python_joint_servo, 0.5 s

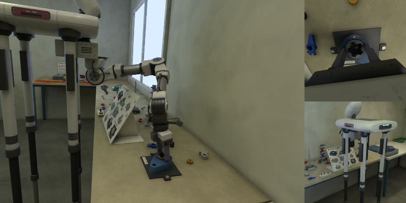R joints 17 104 113 102 -91 -70 -123, 503 -446 58, 18 1 -98, 9 -100 0, 58. Torso joints 667. Base. Camera 188 -1115 456, 34 92 -22, 94 -33 7
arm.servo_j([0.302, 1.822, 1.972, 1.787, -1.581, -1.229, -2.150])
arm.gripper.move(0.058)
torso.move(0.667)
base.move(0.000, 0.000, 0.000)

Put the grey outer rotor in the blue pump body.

arm.servo_j([0.309, 1.826, 1.984, 1.789, -1.574, -1.221, -2.160])
arm.gripper.move(0.068)
